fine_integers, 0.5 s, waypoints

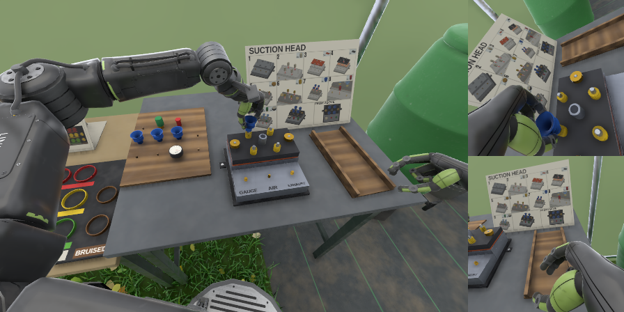R 445 -351 104, -4 72 -70, 100 8 2, 37, tips 15 21 124, 23 73 125, 7 73 125, -10 40 66, -21 39 59. L 555 48 142, 1 1 -100, -76 65 0, 15, tips 15 -26 124, 16 -66 125, 7 -45 63, -10 -42 56, -22 -42 51. Base. Head 10 49. Camera 99 12 510, 65 12 -75, 18 -98 0
44532,-35107,10433,-16666,-18236,-7261,3685,1495,2082,12440,2333,7270,12520,663,7265,12531,-977,4018,6592,-2097,3915,5908,55487,4779,14154,-13192,28411,52,1479,1457,-2577,12413,1565,-6582,12540,668,-4531,6295,-1001,-4238,5583,-2193,-4186,5066,0,0,0,1805,8534

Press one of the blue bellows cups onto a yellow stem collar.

44493,-35108,10440,-16664,-18239,-7260,3709,1500,2089,12441,2331,7274,12518,661,7258,12533,-982,4009,6590,-2150,3924,5856,55334,4815,14164,-13191,28412,-15,89,1570,-3567,12190,1650,-5578,12251,669,-4540,6299,-1014,-4254,5572,-2138,-4143,5098,-4,-9,-4,1800,8534
